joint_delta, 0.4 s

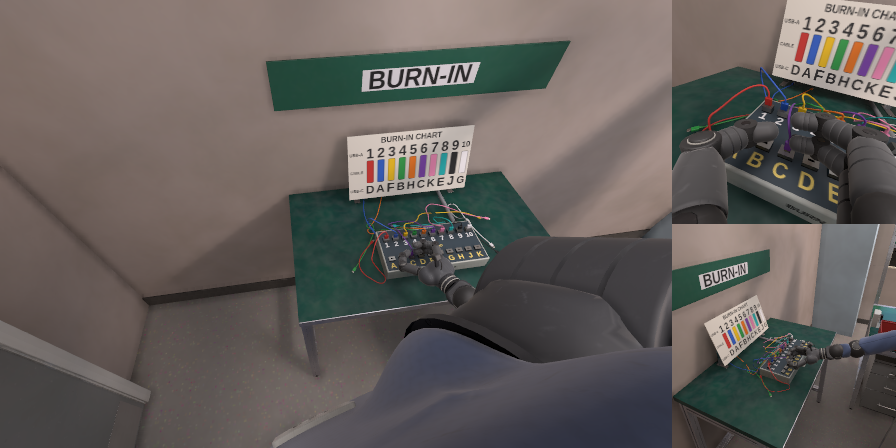R joints -46 26 17 112 4 -1 118, 462 -600 96, 94 -16 -30, -14 -99 8, 13, tips 0 -18 159, 15 17 160, -15 18 160. Torso joints 941. Base. Head -35 50. Camera 112 -52 953, 53 -36 -77, -57 -82 0

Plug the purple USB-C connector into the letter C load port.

R499498498498500503500499t500500500i500500500m500499501 B500500500 E501500
